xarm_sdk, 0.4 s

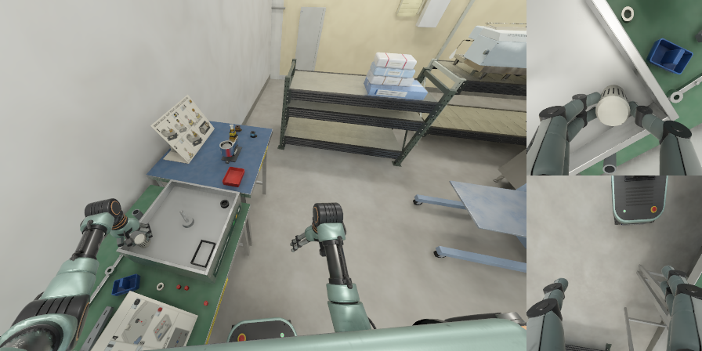R 395 -214 954, 0 0 -100, 0 100 0, 126, tips 0 -75 146, 12 74 147, -12 74 147. L 482 496 913, 0 0 -100, -55 84 0, 36, tips 0 26 145, 12 -26 146, -12 -27 147. Base. Camera 132 -4 1661, 67 -5 -74, -7 -100 0
right.set_servo_cartesian([394.6, -214.0, 954.4, -180.0, -0.1, 180.0])
right.set_gripper_position(850)
right.move_thumb(0.0, -74.9, 145.6)
right.move_index(11.5, 73.6, 146.7)
right.move_middle(-11.5, 73.6, 146.7)
left.set_servo_cartesian([481.6, 496.4, 913.3, -179.8, 0.0, -146.8])
left.set_gripper_position(239)
left.move_thumb(0.0, 26.2, 145.0)
left.move_index(11.5, -26.1, 146.5)
left.move_middle(-11.5, -26.8, 146.5)
base.move(0.0, 0.0, 0.0)

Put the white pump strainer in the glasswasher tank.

right.set_servo_cartesian([394.9, -213.7, 954.3, -179.9, -0.2, 180.0])
left.set_servo_cartesian([481.4, 496.5, 912.2, -179.9, -0.1, -146.7])
left.set_gripper_position(295)
left.move_thumb(0.0, 31.4, 145.2)
left.move_index(11.5, -30.7, 146.5)
left.move_middle(-11.5, -31.4, 146.6)
base.move(0.0, -0.1, 0.0)
